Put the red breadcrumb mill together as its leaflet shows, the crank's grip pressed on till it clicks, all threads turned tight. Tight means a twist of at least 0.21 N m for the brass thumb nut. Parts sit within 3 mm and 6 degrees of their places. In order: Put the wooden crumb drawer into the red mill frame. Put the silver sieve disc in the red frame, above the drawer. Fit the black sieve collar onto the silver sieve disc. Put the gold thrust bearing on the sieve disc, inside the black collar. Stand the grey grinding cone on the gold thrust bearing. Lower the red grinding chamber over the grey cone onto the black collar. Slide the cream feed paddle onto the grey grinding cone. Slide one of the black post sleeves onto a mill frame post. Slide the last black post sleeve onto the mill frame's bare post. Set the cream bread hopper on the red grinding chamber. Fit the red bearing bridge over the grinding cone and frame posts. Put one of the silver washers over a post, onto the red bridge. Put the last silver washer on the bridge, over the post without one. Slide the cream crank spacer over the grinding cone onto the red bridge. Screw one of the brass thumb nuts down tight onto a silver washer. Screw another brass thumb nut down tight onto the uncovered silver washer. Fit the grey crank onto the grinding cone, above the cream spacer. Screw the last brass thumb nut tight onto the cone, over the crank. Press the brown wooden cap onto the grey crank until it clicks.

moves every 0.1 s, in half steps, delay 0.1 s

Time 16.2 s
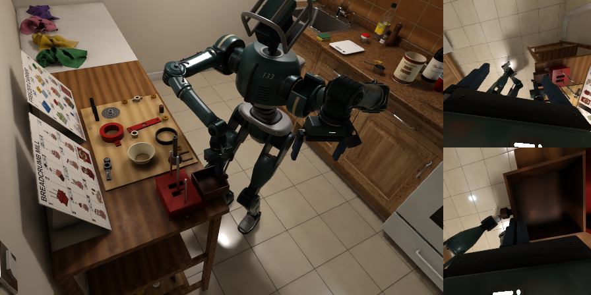C545 R520739446512596476412500453003e466666513 L576644387499600499400499493110e626622434

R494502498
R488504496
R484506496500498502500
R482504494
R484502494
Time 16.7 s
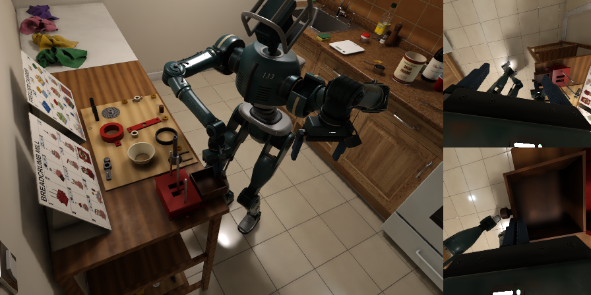C545 R518740445512596476412499453003e465667514 L576644387499600499400499493110e626623434

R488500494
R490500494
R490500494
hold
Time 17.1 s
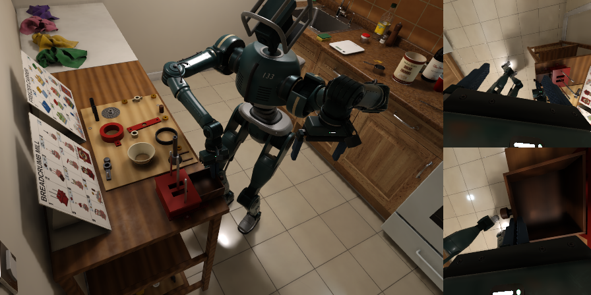C545 R515741444512596476412499452003e465668514 L576644387499600499400499493110e626623434

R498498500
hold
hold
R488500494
